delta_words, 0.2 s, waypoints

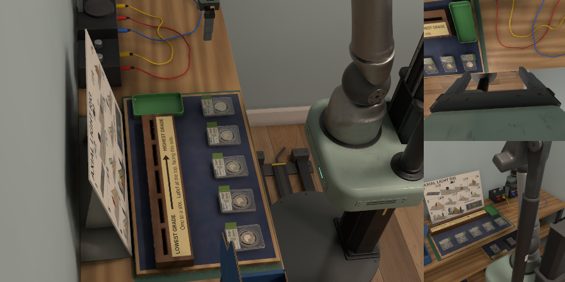R 52 1005 1240, 0 100 0, -14 0 99, 110. Camera 2043, 5 76 64, 100 -7 0

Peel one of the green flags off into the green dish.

R close 40
